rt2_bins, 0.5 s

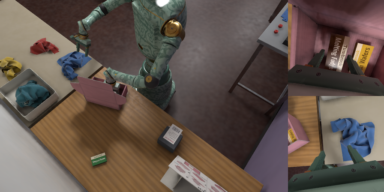R 539 -193 153, 38 17 -91, 41 -91 0, 72. L 494 179 37, 12 10 -99, 66 -75 0, 71. Base. Camera 689 953 1334, -26 -43 -86, -86 52 0

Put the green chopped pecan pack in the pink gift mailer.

0 128 128 128 128 128 128 88 117 120 193 129 129 128 71 128 128 128
